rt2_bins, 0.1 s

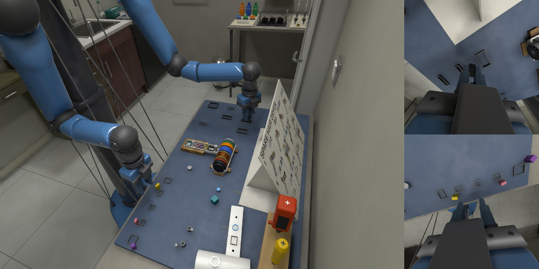R 304 -258 937, 0 -1 -100, -14 -99 1, 36. L 558 225 921, 0 0 -100, -67 -74 -1, 15. Base. Camera 691 -586 1566, -31 67 -68, 93 35 -8

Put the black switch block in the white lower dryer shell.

0 129 140 121 128 128 126 157 120 114 132 127 127 142 226 128 128 128
